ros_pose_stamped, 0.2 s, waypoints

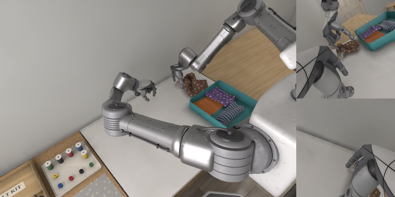R 678 -170 932, -19 6 -98, 93 -32 -20, 54, tips 11 2 134, 16 97 135, 7 47 81, -11 44 71. L 693 22 926, -8 -18 -98, -9 98 -17, 17, tips 15 -27 134, 17 -74 136, 7 -47 80, -11 -44 71. Base. Camera -22 549 1783, 58 -41 -70, -62 -79 -5
right_pose: {position: {x: 0.6784, y: -0.1697, z: 0.9317}, orientation: {x: -0.809, y: -0.579, z: 0.061, w: 0.078}}
right_gripper: {position: 0.0537}
right_thumb: {thumb_x: 0.0106, thumb_y: 0.0020, thumb_z: 0.1343}
right_index: {index_x: 0.0162, index_y: 0.0965, index_z: 0.1354}
right_middle: {middle_x: 0.0070, middle_y: 0.0472, middle_z: 0.0807}
right_ring: {ring_x: -0.0106, ring_y: 0.0436, ring_z: 0.0714}
left_pose: {position: {x: 0.6926, y: 0.0224, z: 0.9265}, orientation: {x: 0.042, y: -0.994, z: 0.089, w: 0.046}}
left_gripper: {position: 0.0167}
left_thumb: {thumb_x: 0.0148, thumb_y: -0.0275, thumb_z: 0.1340}
left_index: {index_x: 0.0166, index_y: -0.0735, index_z: 0.1357}
left_middle: {middle_x: 0.0068, middle_y: -0.0471, middle_z: 0.0800}
left_ring: {ring_x: -0.0107, ring_y: -0.0437, ring_z: 0.0715}
base: {forward: 0.0000, left: 0.0000, turn_left: 0.000}

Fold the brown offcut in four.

right_pose: {position: {x: 0.6896, y: -0.1763, z: 0.9245}, orientation: {x: -0.803, y: -0.587, z: 0.086, w: 0.051}}
right_gripper: {position: 0.0439}
right_thumb: {thumb_x: 0.0116, thumb_y: 0.0091, thumb_z: 0.1339}
right_index: {index_x: 0.0162, index_y: 0.0859, index_z: 0.1355}
right_middle: {middle_x: 0.0069, middle_y: 0.0472, middle_z: 0.0813}
right_ring: {ring_x: -0.0104, ring_y: 0.0434, ring_z: 0.0715}
left_pose: {position: {x: 0.6926, y: 0.0224, z: 0.9267}, orientation: {x: 0.042, y: -0.994, z: 0.089, w: 0.046}}
left_thumb: {thumb_x: 0.0151, thumb_y: -0.0274, thumb_z: 0.1340}
left_index: {index_x: 0.0165, index_y: -0.0738, index_z: 0.1357}
left_middle: {middle_x: 0.0067, middle_y: -0.0471, middle_z: 0.0800}
left_ring: {ring_x: -0.0107, ring_y: -0.0437, ring_z: 0.0712}
